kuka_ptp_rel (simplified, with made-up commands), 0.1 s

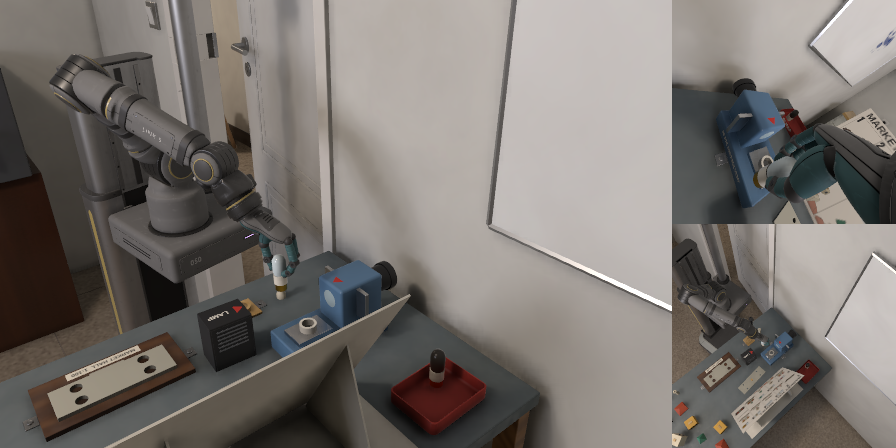R joints -89 -39 -91 122 -45 29 4, 470 -44 156, -1 1 -100, 96 29 -1, 18, tips 13 24 104, 18 54 105, 3 55 105. Torso joints 526. Base. Camera 1150 -589 700, -62 63 -47, 72 69 -3

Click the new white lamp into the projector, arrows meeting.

PTP_REL {A1 -6.79, A2 1.93, A3 -6.72, A4 -1.55, A5 -2.09, A6 -2.29, A7 5.85}
GRIP(3.3)
